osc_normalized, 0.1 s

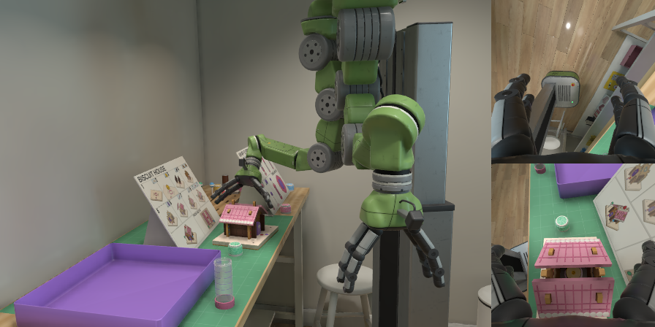R 352 -261 125, 30 62 -72, 90 -44 0, 126, tips 18 -100 127, 18 101 129, -18 102 129, -18 -102 129. L 132 493 190, 0 0 -100, 100 1 0, 126, tips 18 74 147, 18 -74 147, -18 -74 147, -18 74 147. Base. Camera 392 1134 496, -4 -99 -16, -100 5 -3

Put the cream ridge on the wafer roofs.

[-0.006, -0.015, 0.017, 0.000, 0.000, 0.000, -1.00, 0.000, 0.034, 0.035, 0.000, -0.042, 0.026, 0.000, -0.041, 0.028, 0.000, 0.040, 0.028, 0.000, 0.000, 0.000, 0.000, 0.000, 0.000, -1.00, 0.000, 0.000, 0.000, 0.000, 0.000, 0.000, 0.000, 0.000, 0.000, 0.000, 0.000, 0.000, 0.000, 0.000, 0.000]
